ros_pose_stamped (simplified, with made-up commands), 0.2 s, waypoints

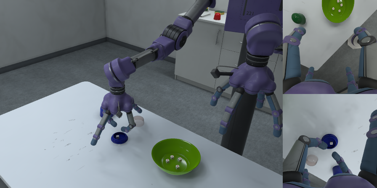R 724 -452 58, 0 0 -100, -22 -98 0, 29, tips 0 -25 163, 144 0 159, 0 24 163, -144 0 159. L 737 15 274, 0 0 -100, -40 -92 0, 195, tips 0 110 179, 110 0 179, 0 -110 179, -110 0 179. Camera 1504 11 742, -79 -36 -49, -43 90 1
right_pose: {position: {x: 0.7240, y: -0.4520, z: 0.0581}, orientation: {x: -0.994, y: 0.109, z: 0.000, w: 0.001}}
right_gripper: {position: 0.0287}
right_thumb: {thumb_x: 0.0000, thumb_y: -0.0247, thumb_z: 0.1630}
right_index: {index_x: 0.1444, index_y: 0.0000, index_z: 0.1589}
right_middle: {middle_x: -0.0003, middle_y: 0.0236, middle_z: 0.1626}
right_ring: {ring_x: -0.1444, ring_y: -0.0001, ring_z: 0.1589}
left_pose: {position: {x: 0.7371, y: 0.0149, z: 0.2739}, orientation: {x: -0.979, y: 0.204, z: 0.000, w: 0.000}}
left_gripper: {position: 0.1954}
left_thumb: {thumb_x: 0.0000, thumb_y: 0.1098, thumb_z: 0.1788}
left_index: {index_x: 0.1099, index_y: 0.0000, index_z: 0.1788}
left_middle: {middle_x: 0.0000, middle_y: -0.1099, middle_z: 0.1788}
left_ring: {ring_x: -0.1099, ring_y: 0.0000, ring_z: 0.1788}

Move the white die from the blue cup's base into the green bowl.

right_pose: {position: {x: 0.7243, y: -0.4518, z: 0.0529}, orientation: {x: -0.999, y: -0.032, z: -0.001, w: 0.001}}
right_gripper: {position: 0.0316}
right_thumb: {thumb_x: 0.0000, thumb_y: -0.0253, thumb_z: 0.1624}
right_index: {index_x: 0.1461, index_y: 0.0000, index_z: 0.1574}
right_middle: {middle_x: -0.0002, middle_y: 0.0258, middle_z: 0.1630}
right_ring: {ring_x: -0.1460, ring_y: -0.0001, ring_z: 0.1574}
